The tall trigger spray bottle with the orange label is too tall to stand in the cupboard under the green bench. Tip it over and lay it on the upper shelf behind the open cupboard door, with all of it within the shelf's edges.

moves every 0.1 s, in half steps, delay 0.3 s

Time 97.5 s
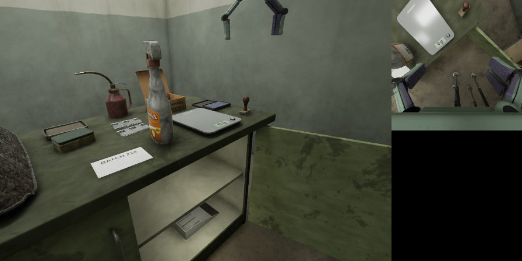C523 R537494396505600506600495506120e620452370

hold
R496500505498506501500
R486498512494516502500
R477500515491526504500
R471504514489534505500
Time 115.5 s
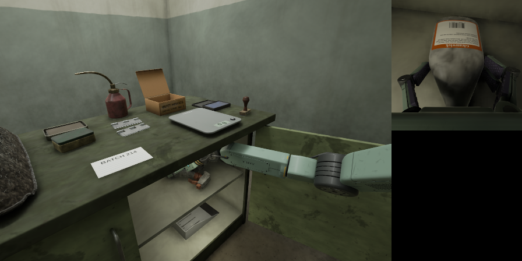C523 R475623436438563546560500580110e589579358

hold
R503486498504500507500
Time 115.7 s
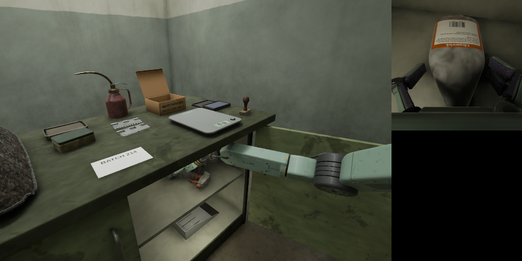C523 R475623436438563546560500580120e589579358

R510462493512500518500
R524454482517500522500
R540460469516500521500
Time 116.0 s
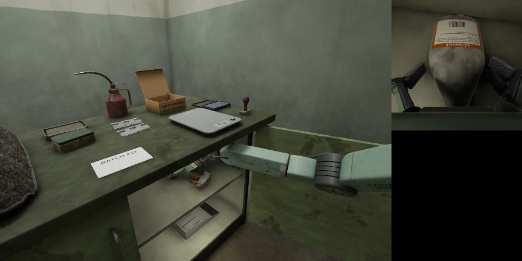C523 R475623436437562547560500580120e590580357

R555472459510498515500
R561484455505494508500
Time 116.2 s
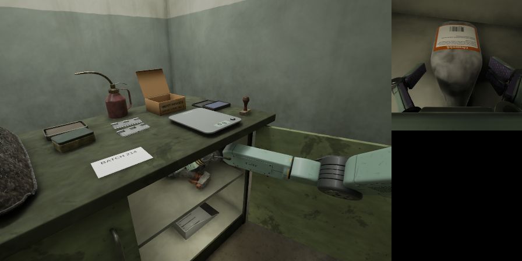C523 R477618435433555550560500580120e595584353

R565492450503490505500e573520454
R570498447501488502500e578510458
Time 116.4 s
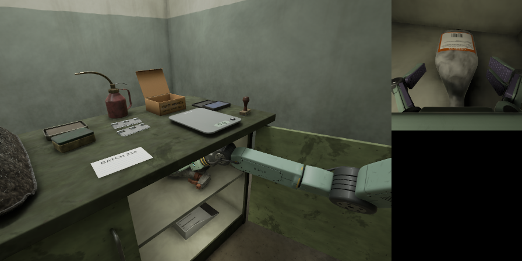C523 R481615432430549552560500580120e598587349

R574500444500488500500e582502458
R575502443497488499500e583494459
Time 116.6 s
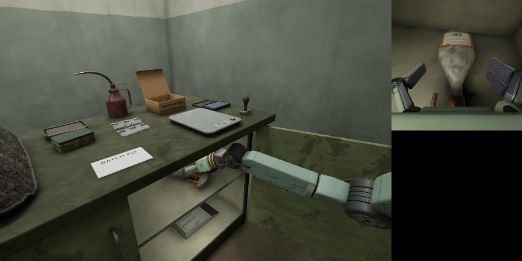C523 R488613427427545552558500581120e606592343

R576502445497488499500
R573504447499486498500
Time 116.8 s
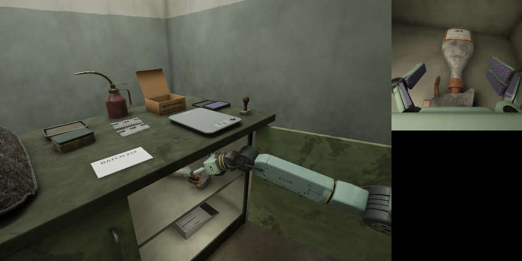C523 R495612422425544550555500583120e614593338

R571504448499488498500
R566502452497488499500
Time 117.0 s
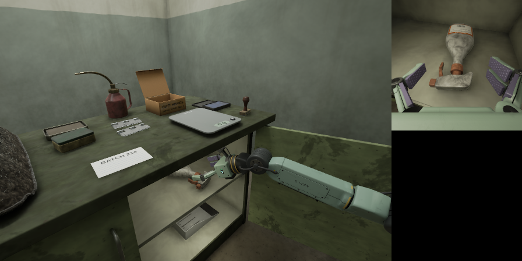C523 R506612414423544546551500586120e627593330

R561502458497490499500
R549504465499492498500
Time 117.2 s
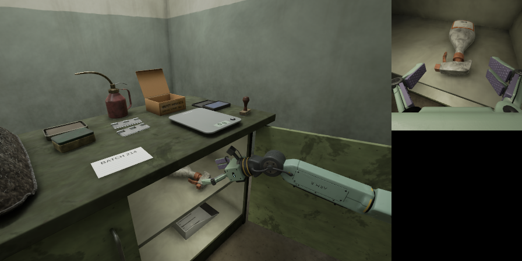C523 R514612409421544543548499588120e636590327

R531504477500494500500
R513502491498496501500
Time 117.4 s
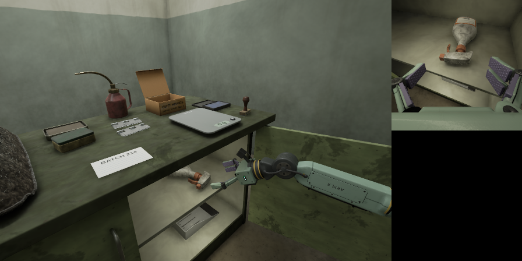C523 R519612405420544541545500589120e640588325

hold
hold
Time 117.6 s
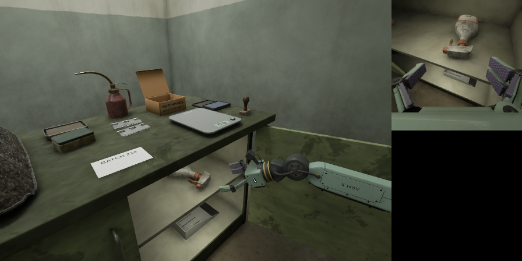C523 R525612401419544539543500590120e647584323

hold
hold
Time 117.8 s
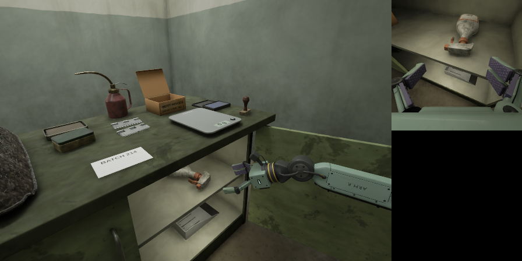C523 R526612400418544537542500591120e649582323

hold
R499502498
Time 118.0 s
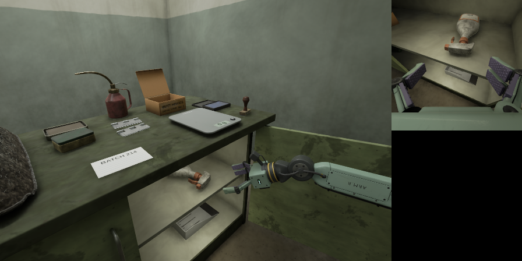C523 R526613400418544537541500591120e649582323

hold
hold
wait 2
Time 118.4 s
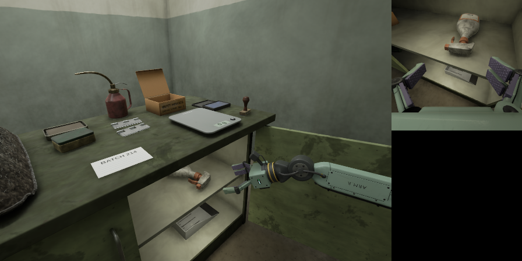C523 R526613400418544537541500591120e649582323

hold
hold
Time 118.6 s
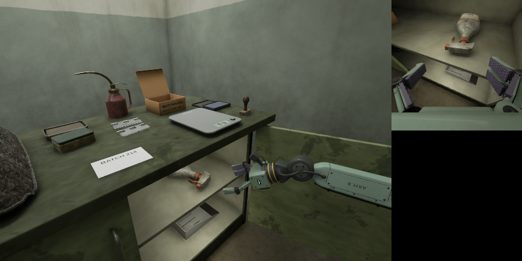C523 R526613400418544537541500591120e649582323

hold
hold
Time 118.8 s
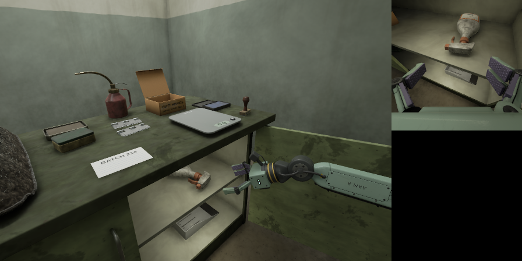C523 R526613400418544537541500591120e649582323

hold
hold
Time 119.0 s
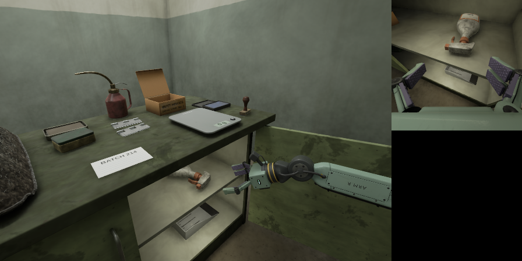C523 R526613400418544537541500591120e649582323

hold
hold
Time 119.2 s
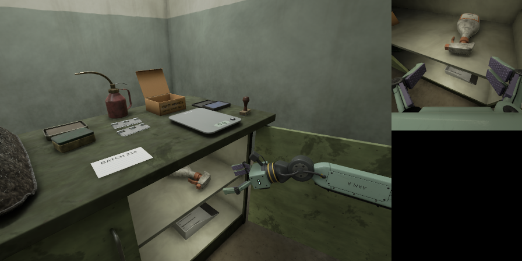C523 R526613400418544537541500591120e649582323

done
